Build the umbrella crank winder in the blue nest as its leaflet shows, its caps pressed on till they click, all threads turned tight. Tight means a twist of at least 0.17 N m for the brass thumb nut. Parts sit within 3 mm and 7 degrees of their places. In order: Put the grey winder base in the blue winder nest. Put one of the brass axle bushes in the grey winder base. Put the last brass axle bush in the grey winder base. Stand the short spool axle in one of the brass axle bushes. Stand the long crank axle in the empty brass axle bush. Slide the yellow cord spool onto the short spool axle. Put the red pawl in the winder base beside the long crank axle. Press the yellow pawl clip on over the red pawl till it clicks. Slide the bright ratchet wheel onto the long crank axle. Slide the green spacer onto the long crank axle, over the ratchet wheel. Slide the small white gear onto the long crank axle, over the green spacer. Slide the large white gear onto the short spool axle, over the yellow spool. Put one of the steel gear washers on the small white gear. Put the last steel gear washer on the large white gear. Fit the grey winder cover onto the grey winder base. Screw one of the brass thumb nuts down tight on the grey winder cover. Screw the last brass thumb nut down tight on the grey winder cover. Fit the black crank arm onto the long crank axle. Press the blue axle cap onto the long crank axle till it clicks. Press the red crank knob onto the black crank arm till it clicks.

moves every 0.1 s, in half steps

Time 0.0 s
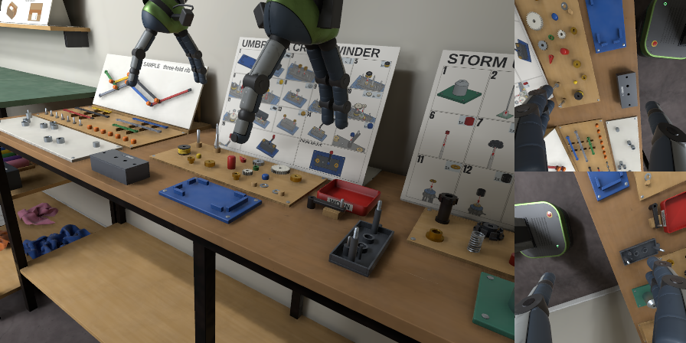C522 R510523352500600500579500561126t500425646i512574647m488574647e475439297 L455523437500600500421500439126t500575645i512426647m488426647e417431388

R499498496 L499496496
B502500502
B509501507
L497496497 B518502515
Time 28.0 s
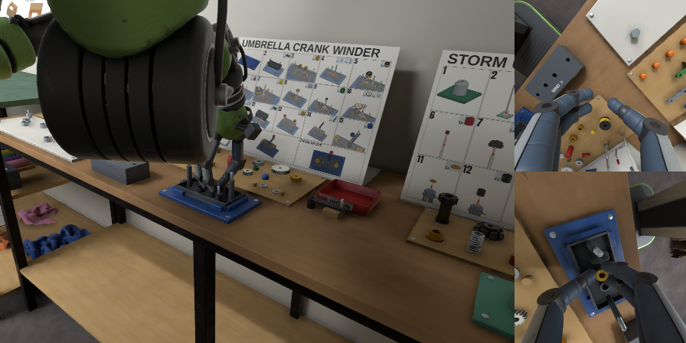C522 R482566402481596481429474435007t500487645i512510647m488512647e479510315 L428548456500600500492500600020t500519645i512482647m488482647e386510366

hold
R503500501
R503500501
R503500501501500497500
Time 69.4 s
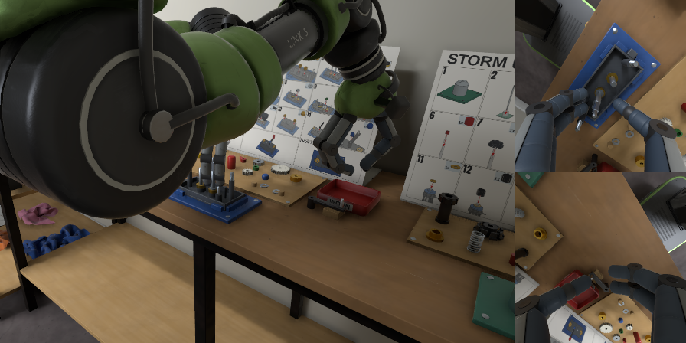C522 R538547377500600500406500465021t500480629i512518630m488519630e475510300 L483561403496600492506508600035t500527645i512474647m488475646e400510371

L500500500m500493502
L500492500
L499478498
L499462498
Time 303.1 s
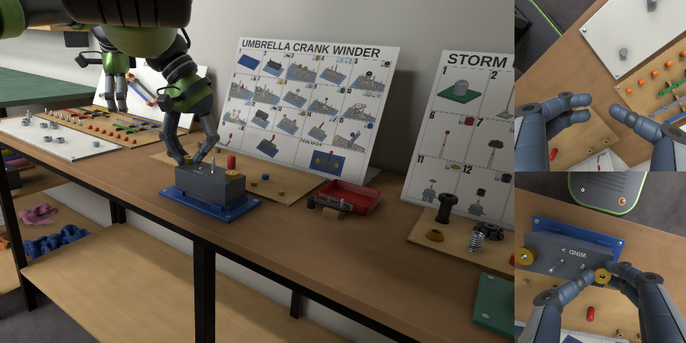C522 R469556411500600500404500527012t500485643i512513645m488516646e472487332 L420548461500600499481501598022t500520630i512481631m488481630e387491366

Rt500511495i500492497m500490496
Rt500505498i500497499m500496499
R499498498500498500500t500499500i500501500m500501500
R499498498502496499500t500498500i500502500m500502500
R499500498502490499500i500502500m500502500
R499500498500452500500
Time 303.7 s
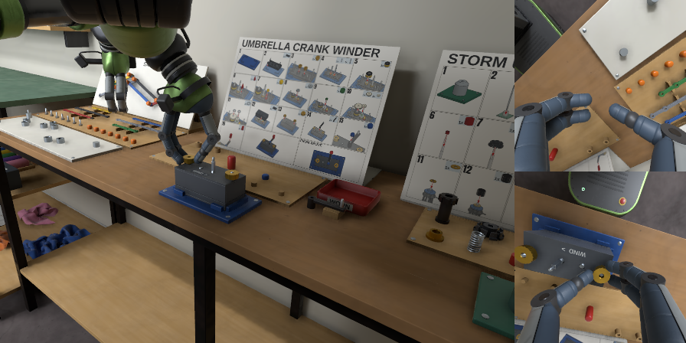C522 R469556411500600500403500524017t500482644i512516645m488518646e472487332 L420548461500600499481501598022t500520630i512481631m488481630e387491366

R499500498500408500500
R501500497500374500500
R502498499500360500500
R500498500502356499500
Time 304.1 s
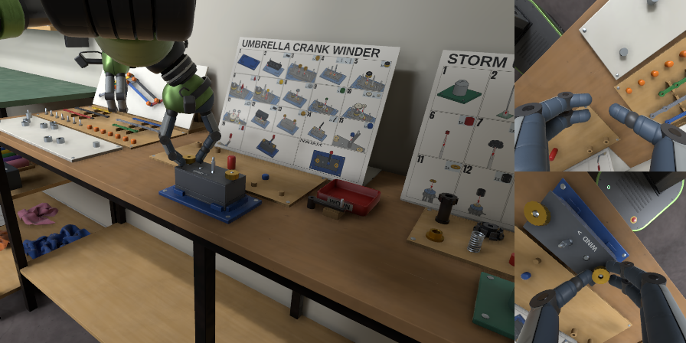C522 R469556411500600499408499461019t500481644i512516645m488518646e474490322 L420548461500600499481501598022t500520630i512481631m488481630e387491366

R500498500503356501500t500502499
R499498498503362501500
R499498498504372500500
R500498500504398500500
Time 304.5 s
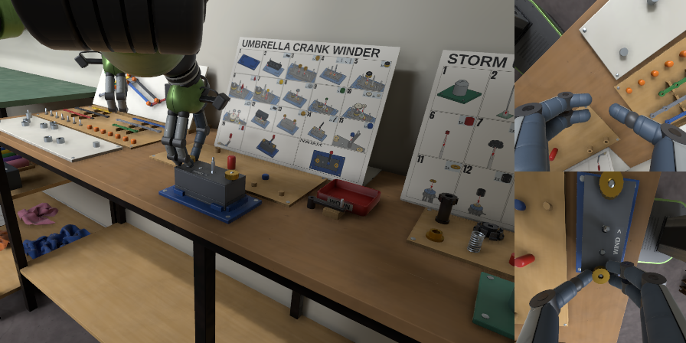C522 R469556411500600498467498406018t500482643i512516645m488518646e478491311 L420548461500600499481501598022t500520630i512481631m488481630e387491366

R500498500505438502500t500502500
R500498500
hold
hold
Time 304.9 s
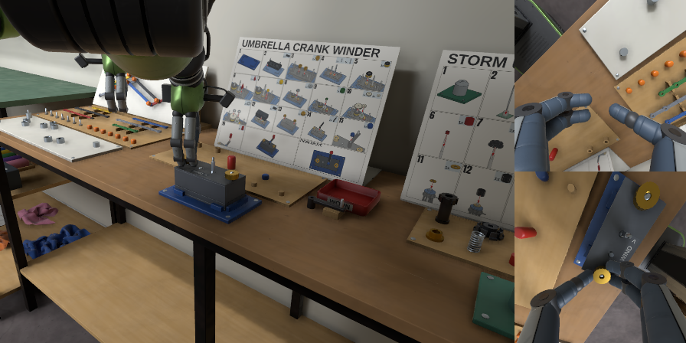C522 R469556411500600500494500400018t500483644i512517645m488518646e478491308 L420548461500600499481501598022t500520630i512481631m488481630e387491366

R499498498500500500500t500502499
Rt500499501m500499500
R499500498500502500500t500507498i500494498m500493498
R498500496500504500500t500511496i500491497m500490497
hold
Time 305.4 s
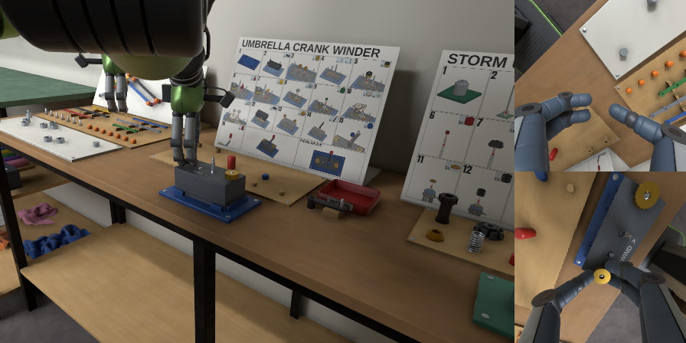C522 R469556411500600500493500400015t500484643i512515645m488517646e478491308 L420548461500600499481501598022t500520630i512481631m488481630e387491366

R499498498500512500500t500513495i500490497m500489496
R499498498500528500500t500515493i500489496m500487495
R499498498500554500500t500516493i500488496m500486495
R498498496500584500500t500517493
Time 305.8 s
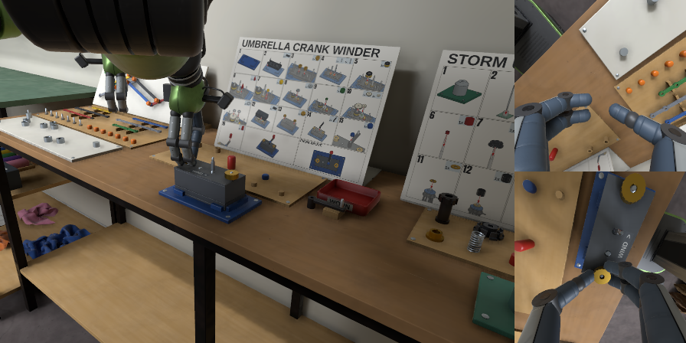C522 R469556411500600500472500404013t500485643i512514645m488516646e478491309 L420548461500600499481501598022t500520630i512481631m488481630e387491366

R501500497500608500500t500519491i500485494m500483493
R501500497499624498500t500521490m500482493
R502500499499630498500i500484494
R499498498501632497500t500520491i500486494
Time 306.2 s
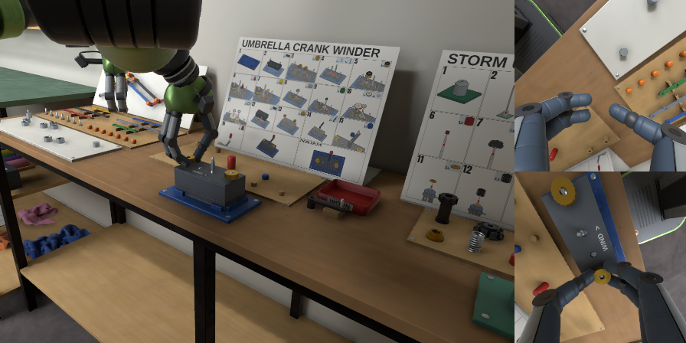C522 R469556411499600500415499447012t500485643i512513645m488516645e476490317 L420548461500600499481501598022t500520630i512481631m488481630e387491366

R499498498501632497500t500519492m500484494
R499498498499632498500t500518492i500487495
R499498498499616498500t500517492i500488495m500486494
R500496500497576499500t500516493m500486495
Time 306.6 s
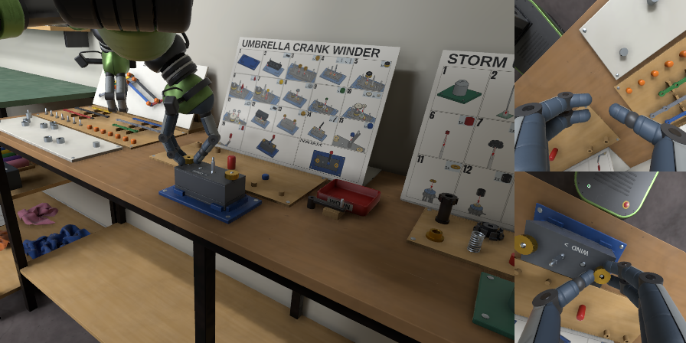C522 R469556411500600501402500518012t500485643i512513645m488515645e473488329 L420548461500600499481501598022t500520630i512481631m488481630e387491366

Ri500489496m500487495
hold
R499498498t500515493i500490496
hold
Rt500509497i500494498m500492498
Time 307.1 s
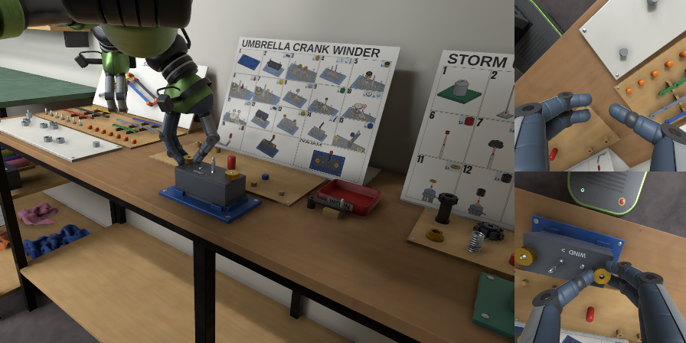C522 R469556411500600500404500526012t500485643i512513645m488515646e472487332 L420548461500600499481501598022t500520630i512481631m488481630e387491366

R499498498500498500500t500502500i500499500m500499500
Rt500499500i500501500m500501500
R499498498500496500500t500498500i500502500m500502500
R499500498500478500500t500499499
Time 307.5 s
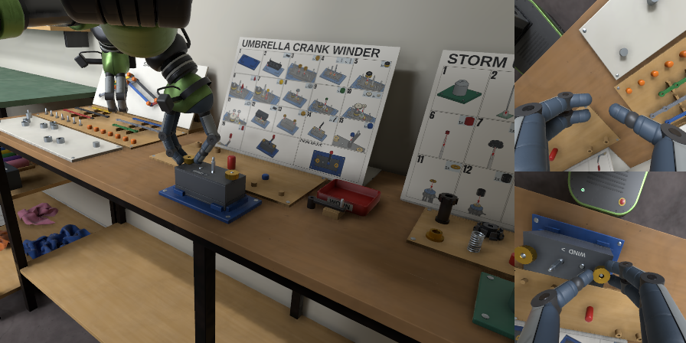C522 R469556411500600500403500524017t500482644i512515646m488517646e472487332 L420548461500600499481501598022t500520630i512481631m488481630e387491366

R499500498500434500500
R501500497500392500500
R501498497502366499500
R501498497502358499500
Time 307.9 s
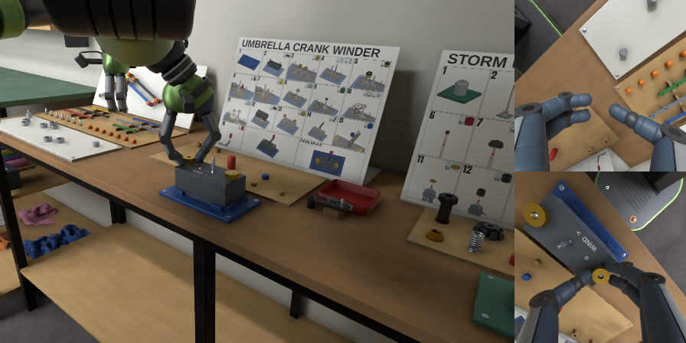C522 R469556411500600499407499463019t500481643i512516646m488518646e474489324 L420548461500600499481501598022t500520630i512481631m488481630e387491366

R499498498503356501500
R500498500503358501500t500502500
R500498500504366500500
R500498500504378500500
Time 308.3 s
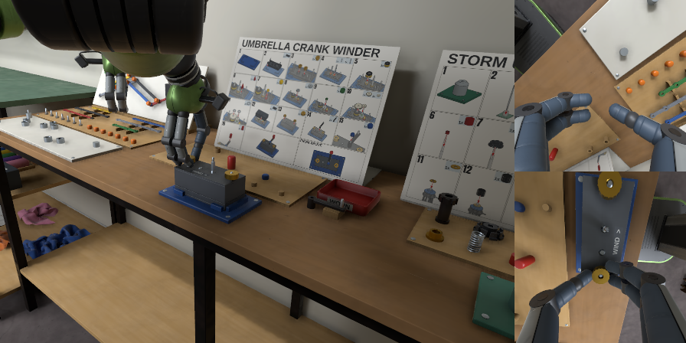C522 R469556411500600498466499406018t500481644i512516646m488518646e477491312 L420548461500600499481501598022t500520630i512481631m488481630e387491366

R500498500504414500500t500503499
R501498502504454500500
R500498500503484501500
hold
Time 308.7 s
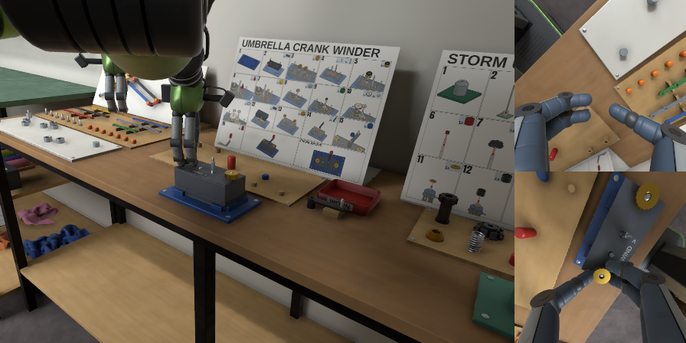C522 R469556411501600500494500400017t500483643i512516646m488518646e478491308 L420548461500600499481501598022t500520630i512481631m488481630e387491366

Rm500500499
Rt500498502i500501501m500499500
Rt500504500i500496499m500494499
R498500496500502500500t500509497i500492497m500491497
R498500496500504500500t500510496i500491497m500490497
R499500498500506500500t500510496i500491497m500490497
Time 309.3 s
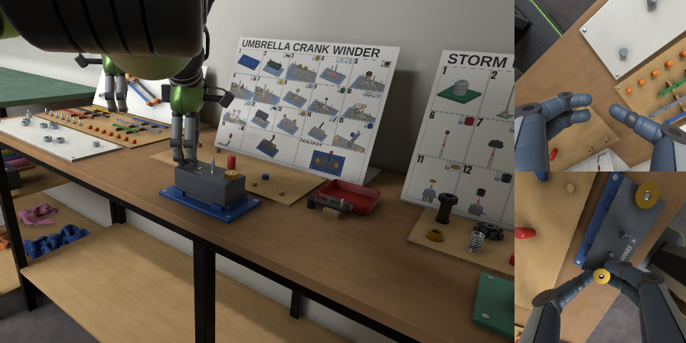C522 R469556411500600500493500400014t500484644i512514645m488516646e478491308 L420548461500600499481501598022t500520630i512481631m488481630e387491366

R499498498500518500500t500512495i500491497m500489496
R499498498500536500500i500491497
R501498497500566500500t500513495i500490497m500488496
R501498497500594500500t500512496i500491497m500490497
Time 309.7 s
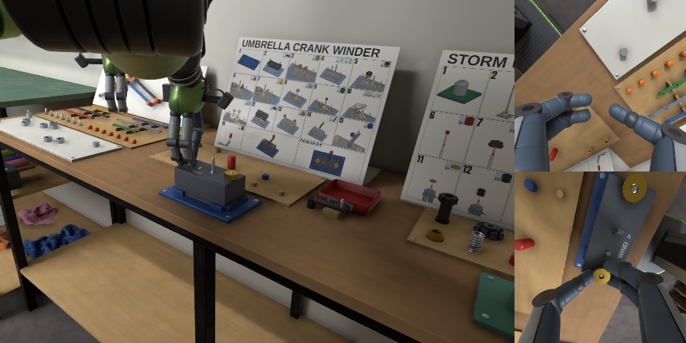C522 R469556411500600500473500404013t500484643i512513645m488515645e478491309 L420548461500600499481501598022t500520630i512481631m488481630e387491366

R501498497500616500500t500512495
R501498497502626499500i500492497
R501498497502632499500t500513495i500491497
R499498498501632497500t500514495m500489496
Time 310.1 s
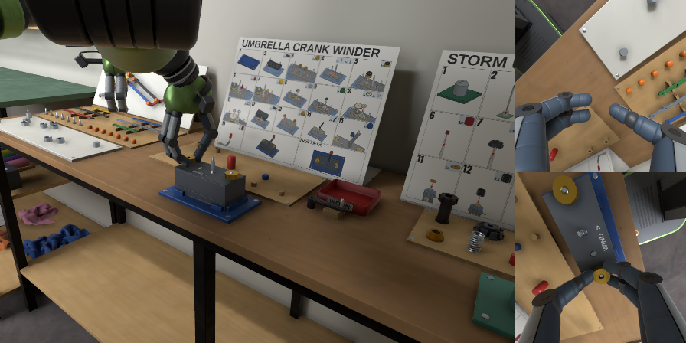C522 R469556411499600500416499445013t500484644i512513645m488515646e475490318 L420548461500600499481501598022t500520630i512481631m488481630e387491366

R499498498499632498500
R499498498499630498500t500513495
R501498497500600500500t500511496i500491497m500490497
R501498497498558501500t500510496i500492497m500491497
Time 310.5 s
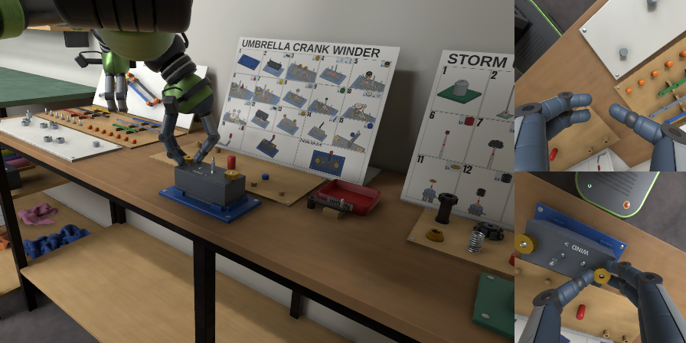C522 R469556411500600501401500517013t500485644i512513646m488515646e472488330 L420548461500600499481501598022t500520630i512481631m488481630e387491366

R499498498498522501500t500509496i500493497m500492497
Rt500504499i500496499m500495499
Ri500497499
Rt500504499m500496499
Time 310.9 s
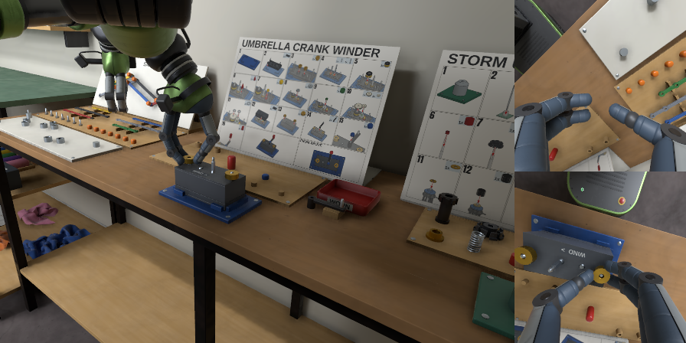C522 R469556411500600500404500527014t500483644i512514646m488516646e472487332 L420548461500600499481501598022t500520630i512481631m488481630e387491366

Rt500502499i500498499m500498499
R501500497500498500500t500500499i500500499m500500499
R501500497500496500500t500499500i500502500m500502500
R501500497500494500500t500498500i500503500m500503500
R499498498500462500500
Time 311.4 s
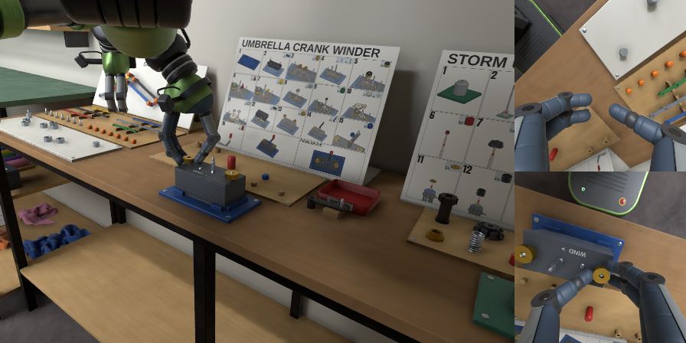C522 R469556411500600500403500523018t500482644i512516646m488518646e472487332 L420548461500600499481501598022t500520630i512481631m488481630e387491366

R499500498500416500500
R499500498500378500500
R499498498502362499500
R500498500503356501500
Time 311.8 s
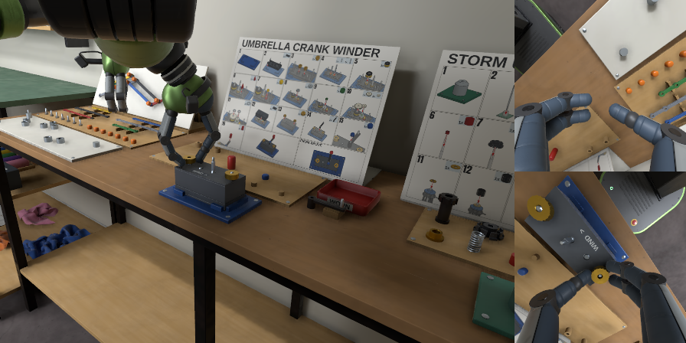C522 R469556411500600499411499455020t500480644i512517646m488519646e474489322 L420548461500600499481501598022t500520630i512481631m488481630e387491366

R502498499503356501500
R502498499503362501500t500501499
R500498500504372500500
R498498501504390500500
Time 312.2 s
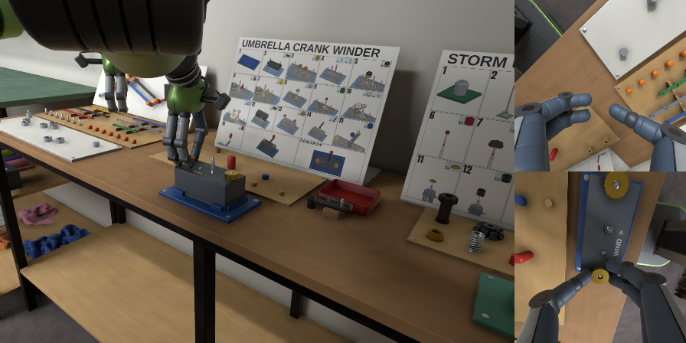C522 R469556411500600498472498404020t500480644i512517646m488519646e478491311 L420548461500600499481501598022t500520630i512481631m488481630e387491366

R499496503504430500500
R501498502504466500500
R500498500503490501500
Rt500501500i500501500
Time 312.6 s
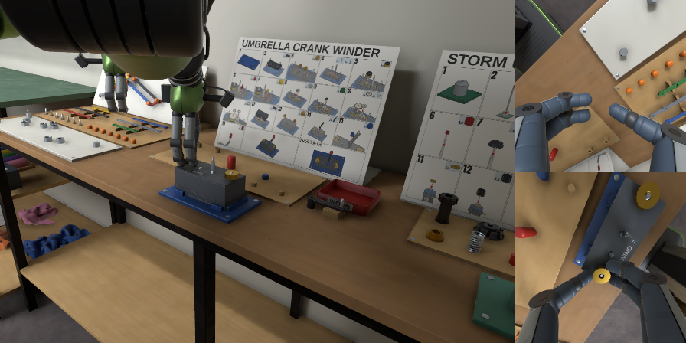C522 R469556411500600500494500400020t500481643i512517646m488519646e478491308 L420548461500600499481501598022t500520630i512481631m488481630e387491366

Rt500500501i500502500m500501500
Rt500501502i500499501m500497500
R501500497500502500500
Rt500499501i500500501m500499500
R500500496500504500500t500511496i500491497m500491497
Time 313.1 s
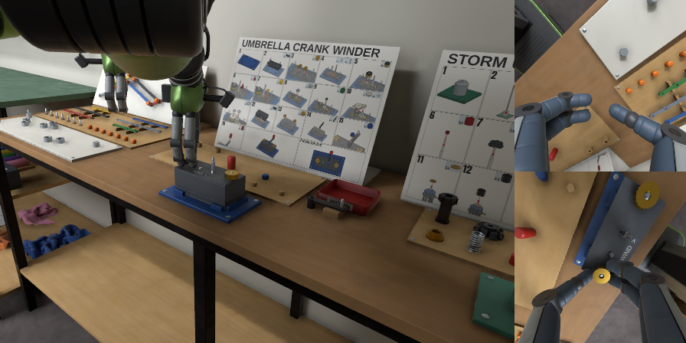C522 R469556411500600500493500400019t500481645i512517647m488518646e478491308 L420548461500600499481501598022t500520630i512481631m488481630e387491366

R499498498500510500500t500517492i500487494m500487495
R499498498500526500500t500510496i500493497m500492497
R499498498500548500500i500494498m500492498
R501498497500578500500t500509497i500493498m500490497
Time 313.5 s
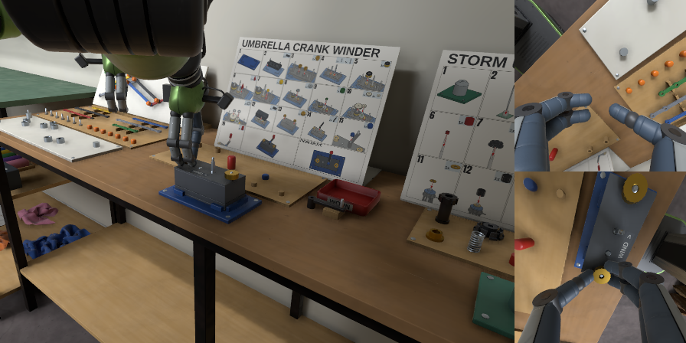C522 R469556411500600500474500403014t500484644i512514645m488516646e478491309 L420548461500600499481501598022t500520630i512481631m488481630e387491366

R501498497500604500500t500510497
R501498497500620500500t500511496i500492497m500489496
R501498497502628499500i500493498m500491497
R499498498501632497500m500490497
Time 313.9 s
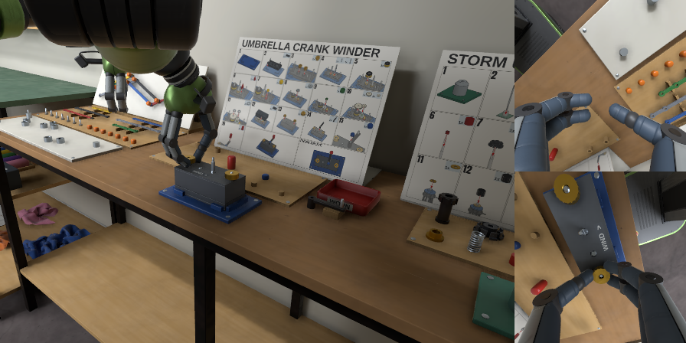C522 R469556411499600500417499444014t500484644i512513646m488515646e476490316 L420548461500600499481501598022t500520630i512481631m488481630e387491366

R499498498499632498500
R499498498499632498500
R501498497499622498500t500510497i500494498m500492497
R501496497499584498500t500509497i500495498
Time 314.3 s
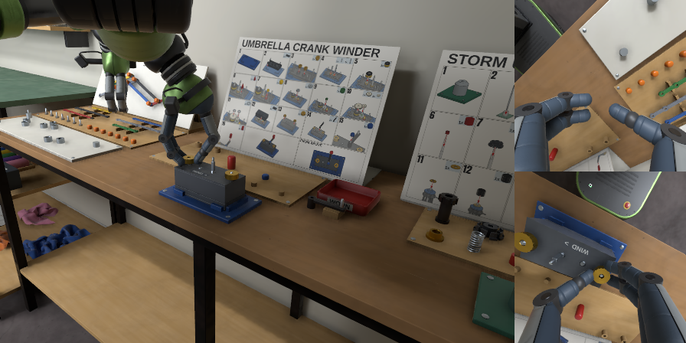C522 R469556411500600501401500516013t500484644i512514646m488515646e473488329 L420548461500600499481501598022t500520630i512481631m488481630e387491366

Rt500508497m500493497
Rt500507498i500496499m500494498
Rt500506498
Ri500497499m500494498
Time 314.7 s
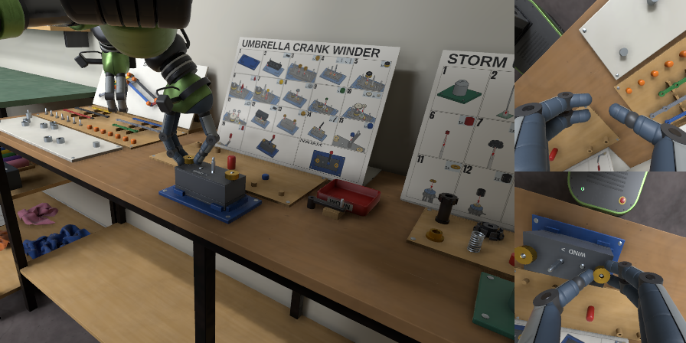C522 R469556411501600500404501526014t500484645i512514646m488516646e472487332 L420548461500600499481501598022t500520630i512481631m488481630e387491366

Rt500504499i500498499m500496499
Rt500501500i500499500m500499500
R499498498501498502500t500499500i500501500m500501500
R499498498501496502500t500498500i500502500m500502500
R501500497500484500500t500497500i500503500m500503500
R499500498500444500500
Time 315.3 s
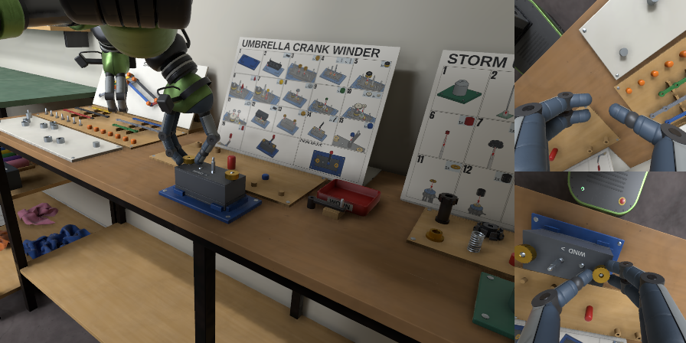C522 R469556411500600500403500523019t500481645i512516646m488518647e472487331 L420548461500600499481501598022t500520630i512481631m488481630e387491366

R499500498500400500500
R499498498500370500500i500503500m500501500
R501498497502358499500
R502500499502356499500
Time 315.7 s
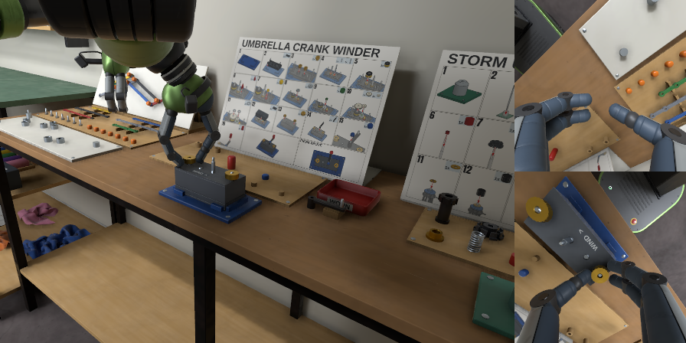C522 R469556411499600499410499457023t500480645i512519646m488519647e475490321 L420548461500600499481501598022t500520630i512481631m488481630e387491366

R502500499503356501500
R500498500503366501500
R500498500503376501500
R499498503504406500500
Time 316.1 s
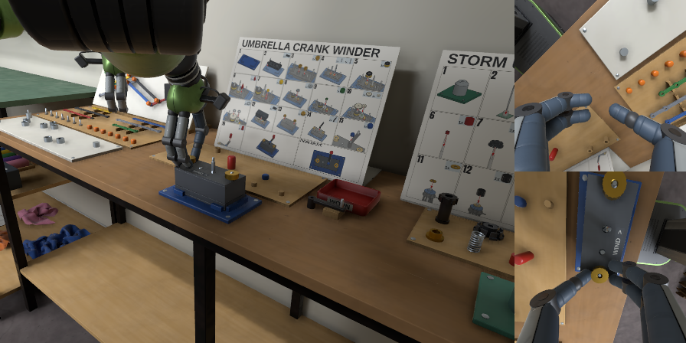C522 R469556411500600498470498404023t500479645i512520646m488520647e478491310 L420548461500600499481501598022t500520630i512481631m488481630e387491366

R501498502504446500500
hold
Rt500499500m500501500
hold
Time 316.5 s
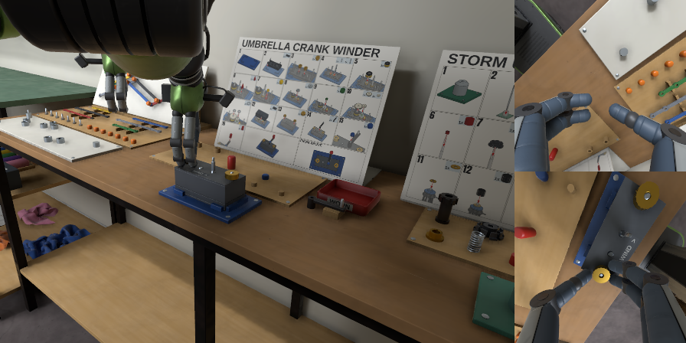C522 R469556411500600500494500400023t500479645i512520646m488520647e478491308 L420548461500600499481501598022t500520630i512481631m488481630e387491366

Rt500500501i500499500m500499500
Rt500501500
R499500498t500509497i500493498m500493498
R499500498500502500500t500504500i500496500m500497500
R499500498500504500500t500509497i500493498m500493498
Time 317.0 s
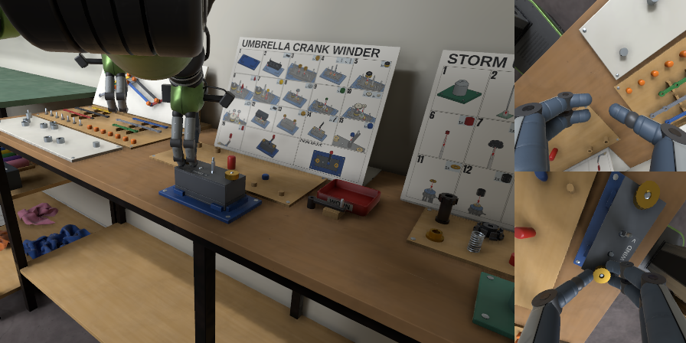C522 R469556411500600500493500400017t500482645i512516646m488517646e478491308 L420548461500600499481501598022t500520630i512481631m488481630e387491366

R501498497500516500500t500517493i500488496m500486495
R501500497500532500500t500522489i500484493m500482492
R501500497500560500500t500518492i500487495m500485494
R500498496500590500500
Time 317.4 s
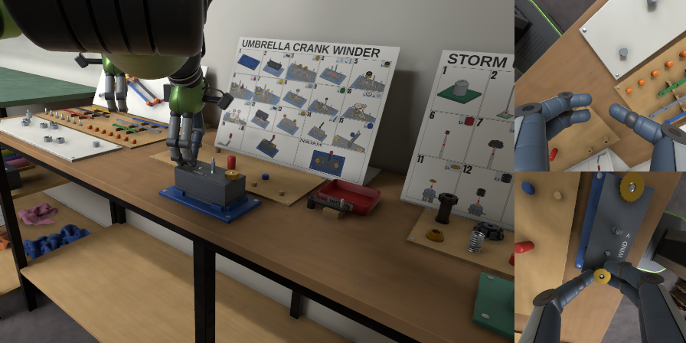C522 R469556411499600499470499405013t500485644i512514645m488516646e478491309 L420548461500600499481501598022t500520630i512481631m488481630e387491366

R500498496500612500500t500515494i500491497m500486495
R501498497502626499500t500514494m500487495
R500498500502630499500i500492497
R499498498501632497500t500513495
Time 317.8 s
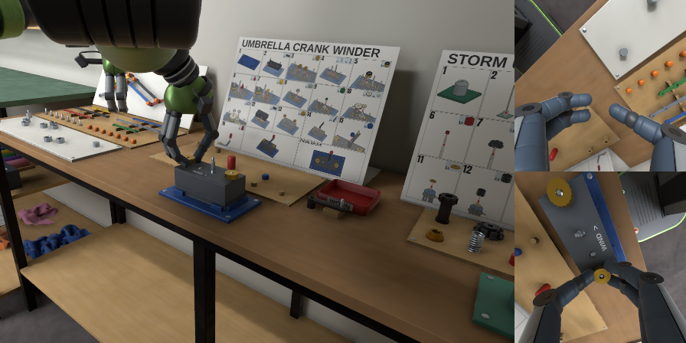C522 R469556411499600501413499450013t500485644i512514645m488516646e476490317 L420548461500600499481501598022t500520630i512481631m488481630e387491366

R499498498499632498500m500488496
R499498498499632498500
R501498497497608499500i500492497
R501496497497566499500
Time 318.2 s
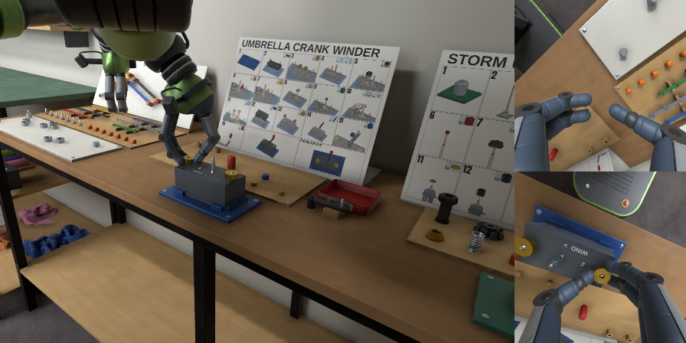C522 R469556411500600501402500520013t500485644i512514645m488516646e472488330 L420548461500600499481501598022t500520630i512481631m488481630e387491366

Rt500512496i500493498m500489496
R499498498
hold
Rt500510496i500494498m500490497
